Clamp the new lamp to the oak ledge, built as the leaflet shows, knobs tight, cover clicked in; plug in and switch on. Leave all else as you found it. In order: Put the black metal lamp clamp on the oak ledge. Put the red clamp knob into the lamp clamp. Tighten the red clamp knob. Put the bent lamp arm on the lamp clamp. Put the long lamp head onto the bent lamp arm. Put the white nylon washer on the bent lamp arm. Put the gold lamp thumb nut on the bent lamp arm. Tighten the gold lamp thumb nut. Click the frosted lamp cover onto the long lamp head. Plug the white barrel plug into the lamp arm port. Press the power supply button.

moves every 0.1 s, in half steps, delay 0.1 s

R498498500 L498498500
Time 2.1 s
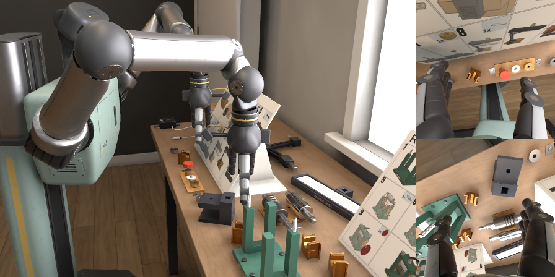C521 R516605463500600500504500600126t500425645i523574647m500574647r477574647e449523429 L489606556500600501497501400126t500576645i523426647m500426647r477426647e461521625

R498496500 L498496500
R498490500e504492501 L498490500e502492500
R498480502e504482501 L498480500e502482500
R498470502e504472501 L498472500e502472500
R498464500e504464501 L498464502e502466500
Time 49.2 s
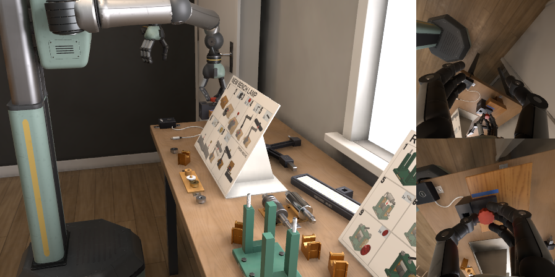C521 R502606662499600500600501503028t500478645i523511645m500523647r477512644e469514600 L436573717500600500571500570075t500548645i523455647m500455647r477455647e383483764

R498498498500448498500t500501499i500502500m500502500r500502500
R498498498500396498500t500500499m500502500
R499498496500384500500t500499499i500504500m500504500r500504500
R499498494500384500500t500494500i500510501m500506500r500510501
R501498494502382500500t500493500i500513502r500512502e495474507
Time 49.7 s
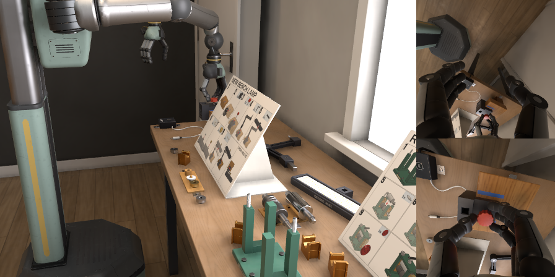C521 R502606662500600499581500559034t500475644i523514645m500526647r477515645e469512601 L436573717500600500571500570075t500548645i523455647m500455647r477455647e384482764

R501500496500384500500t500493500i500511501m500502499r500510501
R498498498500384500500t500497500i500507501m500499499r500507501
R498496498500384500500t500501500e490468515
R498498498502386500500
R500498498502386500500i500501500m500499500
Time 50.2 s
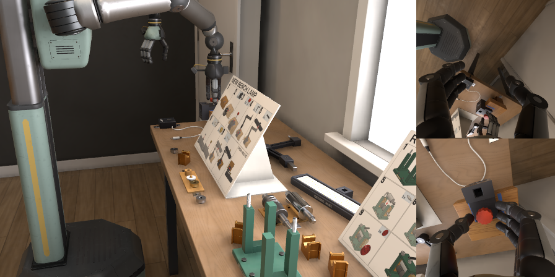C521 R503606662500600499484501599042t500469645i523526646m500528646r477527646e467504602 L436573717500600500571500570075t500548645i523455647m500455647r477455647e383483764

R500500498500386500500
R500498498500388498500
R498498498500390500500
R498498498500390500500e494494511
R498498500502392500500e499502504
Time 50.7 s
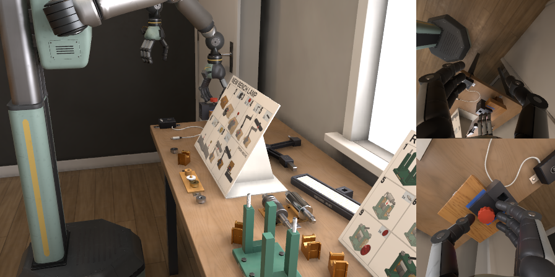C521 R503606662500600499406500533040t500471645i523527646m500528646r477527646e464497606 L436573717500600500571500570075t500548645i523455647m500455647r477455647e383483764

R500498500502390500500e502508502
R500498500500388500500e499508506
R498498500500386500500e499508506
R496498499502386498500e499502504
R496498497502384498500e500500502
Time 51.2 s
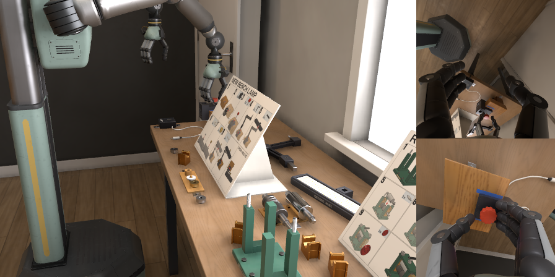C521 R503606663500600500425500434040t500471645i523527646m500528646r477527646e464497606 L436573717500600500571500570075t500548645i523455647m500455647r477455647e383483764

R497498495500386500500e499506504
R496498497500384500500m500499500e502510502
R496500499500384500500e499506504
R498498498502384500500e499504508
R496498497502386500500e497498506
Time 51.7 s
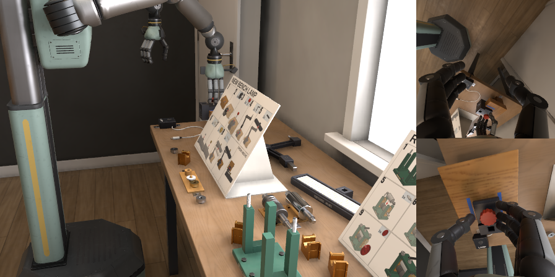C521 R503606663500600500524500403040t500471645i523527646m500528646r477527646e464497606 L436573717500600500571500570075t500548645i523455647m500455647r477455647e383483764

R497498495500388498500t500503500i500497500r500497500e497496506
R497498495500384498500t500506500i500493500r500494500
R497498495500412500500t500509500i500490500r500490500
R496498497500458502500t500501500i500499500m500498500r500499500
Rt500505498i500498499m500494499r500498499
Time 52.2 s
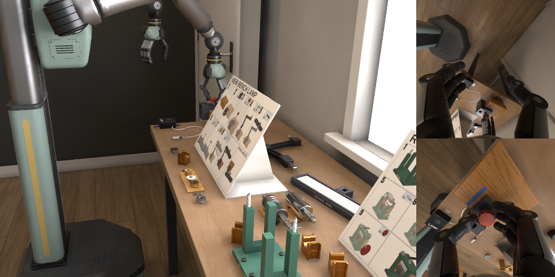C521 R503606662500600499592500462034t500477645i523520647m500527647r477521646e463494608 L436573717500600500571500570075t500548645i523455647m500455647r477455647e383483764

Rt500501500i500498500m500497500r500498500
Rt500504500i500496500m500496500r500496500
Rt500500501m500501500
R498498498500526498500t500501500i500500499m500499500r500501500
R500498500500572498500t500505498i500499499m500497499r500499499e517538484
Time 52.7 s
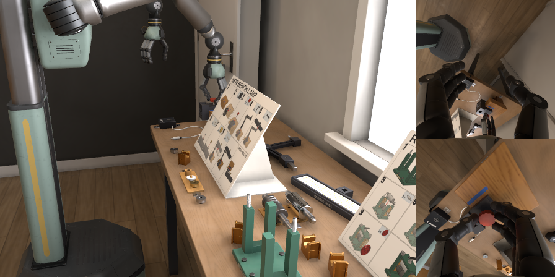C521 R503606663500600500592500461029t500478645i523518646m500525647r477518646e463493608 L436573717500600500571500570075t500548645i523455647m500455647r477455647e383483764

R502498498500604500500t500509497i500497499m500494499r500497499
R503500494500614502500t500510496i500496499m500493498
R503500496500614500500t500508497r500496499
R500498498500614500500t500509497i500496499m500492498r500494498
R498498498500614500500
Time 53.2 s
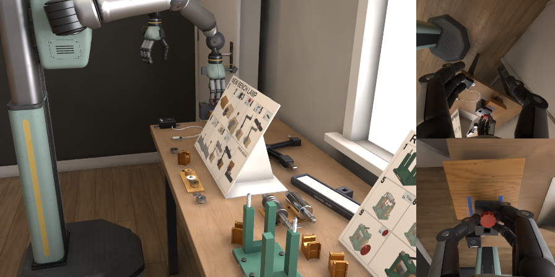C521 R504606662500600500518500402025t500482643i523514645m500524646r477518646e467503604 L436573717500600500571500570075t500548645i523455647m500455647r477455647e383483764

R499498496500616500500e505524497
R501498494500616500500m500491498
R499498496500614500500
R497498495500614500500
R497498495500612500500e502518498
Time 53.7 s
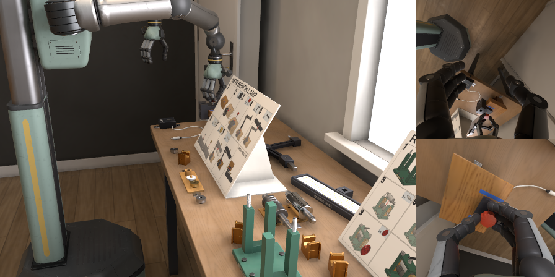C521 R504606662500600500421500438025t500482643i523512644m500524646r477518646e469510601 L436573717500600500571500570075t500548645i523455647m500455647r477455647e383483764

R497498495500610500500e500504502
R494498497500610500500e497500506
R494498497500610500500e497504506
R494498499500610500500e497498508
R494498499500610500500e499498504
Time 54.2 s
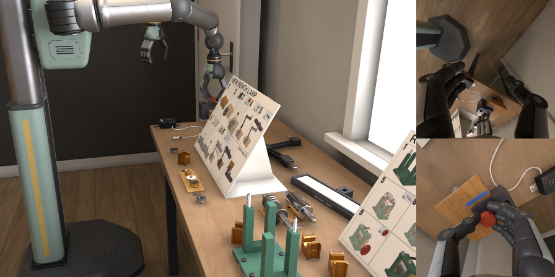C521 R503606661500600500407500537025t500483643i523512644m500525646r477518646e469512599 L436573717500600500571500570075t500548645i523455647m500455647r477455647e383483764

R496498501500608500500e499504506
R498498502500608500500e499502506
R498498502500612500500e497498510
R500498502500616500500e497496510
R500498502500616500500e497498510
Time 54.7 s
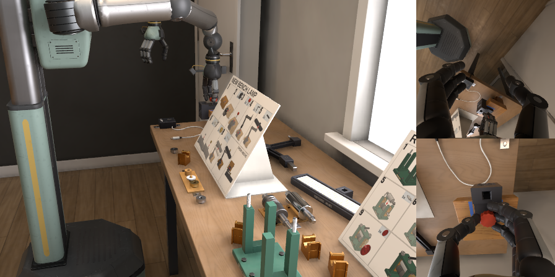C521 R501606662500600500486500599025t500482643i523512644m500525646r477517646e469511600 L436573717500600500571500570075t500548645i523455647m500455647r477455647e383483764

R502498502500614500500e497496510
R504498501500616500500e497494510
R504498499498616498500e496500512
R506498499498616498500e499510508
R506498499500612500500t500506498m500493498r500496499
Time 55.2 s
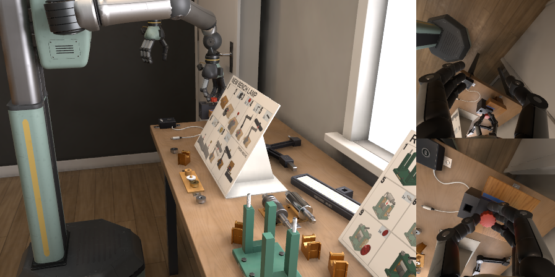C521 R501606664500600499581500559025t500482643i523512644m500524646r477517645e468510601 L436573717500600500571500570075t500548645i523455647m500455647r477455647e383483764

R505498497500594500500t500502500m500498500r500499500
R503498496500576500500t500501500m500501500r500501500e502514502
R502498498500566500500t500500499i500501500m500502500
R501498496500512500500t500500499i500502500r500502500
R497500493500438498500t500500499m500502500
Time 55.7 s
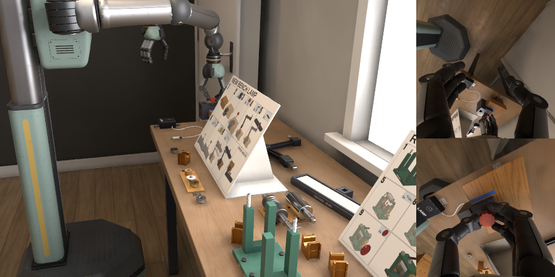C521 R502606664499600500599501489028t500479644i523512644m500525647r477518646e469514602 L436573717500600500571500570075t500548645i523455647m500455647r477455647e383483764

R497498493500398498500t500498500i500504500m500504500r500504500
R497498491500386500500t500493500i500510501m500506500r500507500
R499498492500384500500t500491501i500512502m500504500r500507501e495470507
R499500492500386500500t500491501i500510502m500501500r500506501
R499498494500386500500t500496501i500506501m500499500
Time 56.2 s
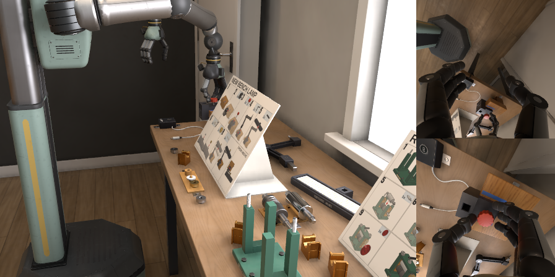C521 R502606663500600499565500576040t500473644i523523646m500530647r477525646e468509601 L436573717500600500571500570075t500548645i523455647m500455647r477455647e383483764

R499498496502390500500t500499500m500498500
R501498496502390500500t500501500i500502500m500498500
R503498496500388500500m500498500
R502498498500386500500
R500498500500386500500
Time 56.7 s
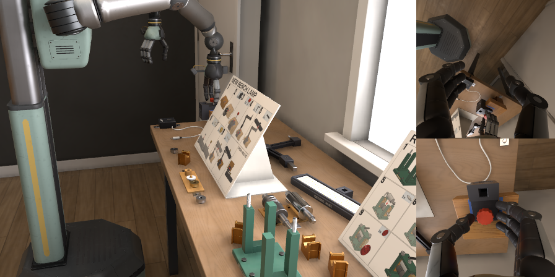C521 R503606662500600500466500594040t500470645i523527646m500528647r477527647e467502603 L436573717500600500571500570075t500548645i523455647m500455647r477455647e383483764

R500498500502386500500
R500498498502390500500
R498498498500390498500e495494509
R498498500500390498500e499504504
R498498500502392500500e501508504
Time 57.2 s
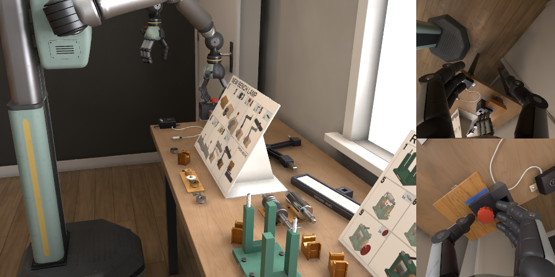C521 R503606663500600500401500516040t500471645i523527646m500528647r477527647e464497606 L436573717500600500571500570075t500548645i523455647m500455647r477455647e383483764

R500498498502390500500e499504506
R498498498500390500500e497502506
R496498499500388498500e499506506
R496498499500386498500e499504504
R496498497500386500500e500504502
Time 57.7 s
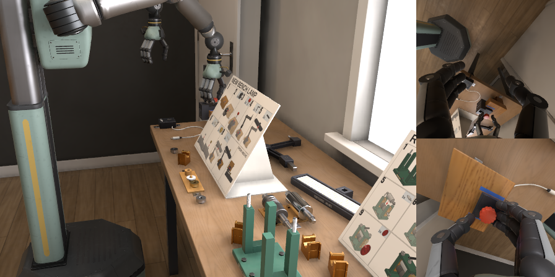C521 R503606663500600500437500422040t500471645i523527646m500528647r477527647e464497606 L436573717500600500571500570075t500548645i523455647m500455647r477455647e383483764

R498498498500384500500e499504504
R498500498502384500500e501510504
R496498497502386500500e502508502
R496498497500386500500e497500504
R496498497500386500500t500502500i500498500r500497500e495496509
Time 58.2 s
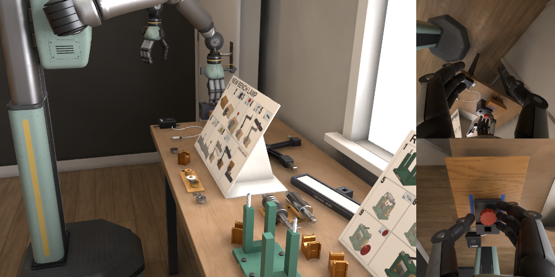C521 R502606663500600500540500408040t500471645i523527646m500528647r477527647e465497606 L436573717500600500571500570075t500548645i523455647m500455647r477455647e383483764

R497498495500386500500t500506500i500494500r500494500
R497498495502404500500t500509500i500491500r500491500
R496498497502448500500t500507500i500495500r500495500
R498498498500484500500i500495500r500495500
Ri500499500r500499500
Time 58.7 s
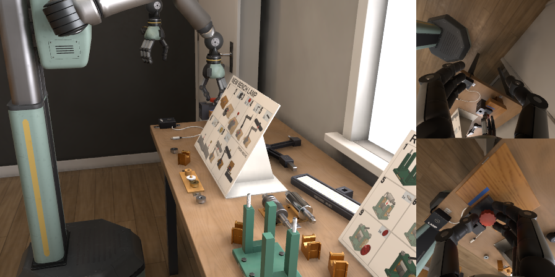C521 R502606663499600500593500463032t500478645i523520646m500528647r477520647e463493608 L436573717500600500571500570075t500548645i523455647m500455647r477455647e383483764

Rt500503499i500498499m500497499r500498499
Rt500507498i500497499m500494499r500496499
Rt500512496i500494498m500492498r500494498
R499498496500502500500
R500498498500534498500t500511496i500496499m500493499r500495499e509520491
R502498500500582498500i500497500m500492499e521548481
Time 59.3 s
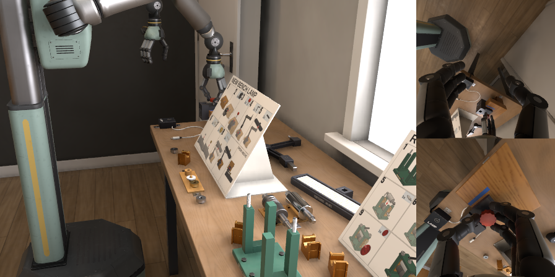C521 R502606663499600500593500463026t500482644i523515645m500525646r477515645e462494609 L436573717500600500571500570075t500548645i523455647m500455647r477455647e383483764

R504498499502608500500t500508498i500499501m500492499r500497500
R505498497500614500500
R505498497500614500500t500509497m500492498r500497499
R503498496500614500500t500511496i500499499m500492498
R501498494500616500500m500491498
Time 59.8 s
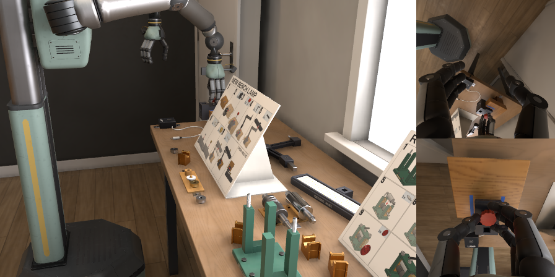C521 R503606663500600500525500403026t500482645i523513645m500526647r477514646e467504603 L436573717500600500571500570075t500548645i523455647m500455647r477455647e383483764

R501498494500616500500t500512495i500498499m500490497r500495498
R499498494500614500500t500511496
R499498496500614500500e502522500
R497498495500612500500e502510498
R495498495500610500500
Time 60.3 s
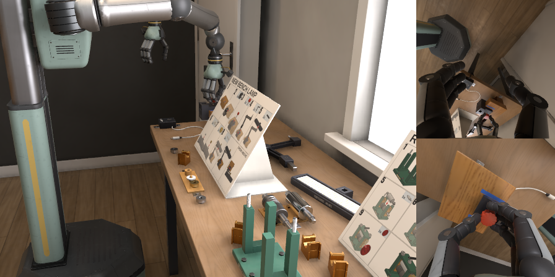C521 R504606662500600500425500434026t500483644i523511644m500526647r477514646e469511601 L436573717500600500571500570075t500548645i523455647m500455647r477455647e383483764

R495498495500608500500e500506502
R495498495500610500500e500498502
R494498497500610500500m500488497r500495499e500498502
R494498497500610500500e500500502
R494498497500608500500e500500502
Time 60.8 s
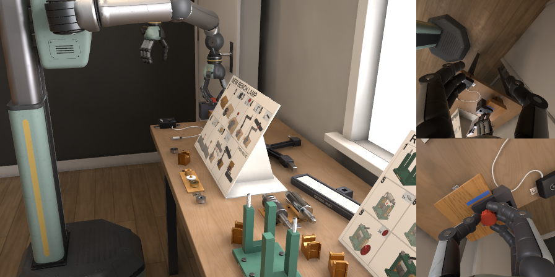C521 R503606661500600500405500532026t500483644i523511644m500526647r477514646e469512600 L436573717500600500571500570075t500548645i523455647m500455647r477455647e383483764

R494498497500610500500e500498502
R494498499500612500500e499500504
R494498501500612500500e499498504
R496498501500614500500t500509497r500496499e497498510
R496498501500614500500e497498510
